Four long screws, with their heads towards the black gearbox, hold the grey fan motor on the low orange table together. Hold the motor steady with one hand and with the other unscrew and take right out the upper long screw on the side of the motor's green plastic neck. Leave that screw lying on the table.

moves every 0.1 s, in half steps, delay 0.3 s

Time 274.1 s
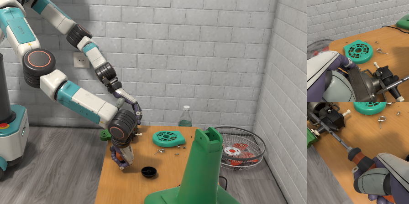C525 R468667487435575514572555543000t536578582i519532574m506528573r491526569l481529564e413585491 L479656543496588453400493496073t516492623i521403621m505405623r488405620l472409604e414593633

hold
hold
hold
hold
R502500502
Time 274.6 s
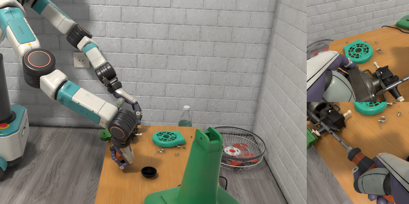C525 R468667487435575514572555543000t536578582i519532574m506528573r491526569l481529564e413585491 L479656543496588453400493496073t516492623i521403621m505405623r488405620l472409604e414593633

hold
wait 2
R500498500502500498500 Lt500455486i499525503r499505500
R500498502502500496500
R500500504500500496500
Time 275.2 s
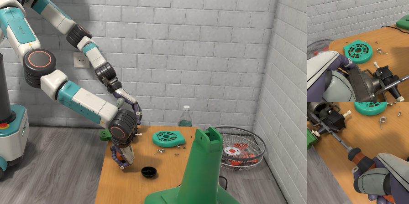C525 R468667487435575514572554543000t536578582i519532574m506528573r491526569l481529564e413585492 L479656543496588453400493496073t516492623i521403621m505405623r488405620l472409604e414593633

R502500506500500496500
R502500504500500494500 L496510504t499455486r500506501
R502500504
R500500502500500498500
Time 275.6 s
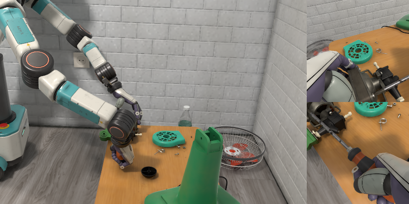C525 R468667488437576515573552543000t536578582i519532574m506528573r491526569l481529564e412585490 L479656543496588453400494496074t516492623i521402621m505405624r487406620l472409604e414593633

hold
R500498502
hold
hold
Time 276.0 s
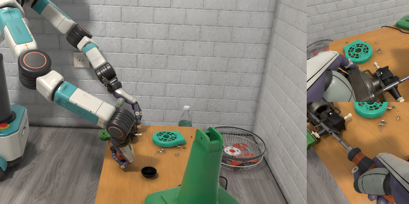C525 R468668488439578515575551543000t536578582i519532574m506528573r491526569l481529564e410586489 L479656543496588452400493496074t516492623i522402621m505405624r488406620l472409604e414593633

R504502502501500488500
R510504505501500474500
R514504505504500460500
R520504505505500448500
R522504505505500442500
